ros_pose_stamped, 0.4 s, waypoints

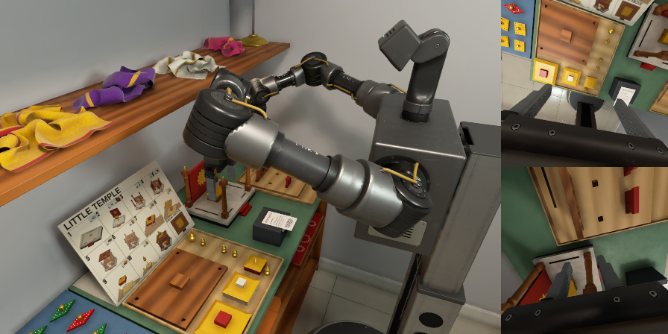R 601 -342 186, 1 5 -100, -100 7 0, 45. L 506 149 355, 0 0 -100, 0 -100 0, 110. Base. Camera 135 860 884, 32 -80 -51, -93 -37 0
right_pose: {position: {x: 0.6007, y: -0.3422, z: 0.1859}, orientation: {x: -0.683, y: 0.730, z: 0.015, w: 0.018}}
right_gripper: {position: 0.0446}
left_pose: {position: {x: 0.5055, y: 0.1488, z: 0.3547}, orientation: {x: 1.000, y: 0.000, z: 0.000, w: 0.000}}
left_gripper: {position: 0.1100}
base: {forward: 0.0000, left: 0.0000, turn_left: 0.000}

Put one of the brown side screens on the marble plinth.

right_pose: {position: {x: 0.5951, y: -0.4110, z: 0.1588}, orientation: {x: -0.677, y: 0.719, z: 0.106, w: 0.115}}
right_gripper: {position: 0.0417}
left_pose: {position: {x: 0.5058, y: 0.1487, z: 0.3546}, orientation: {x: 1.000, y: 0.000, z: 0.000, w: 0.000}}
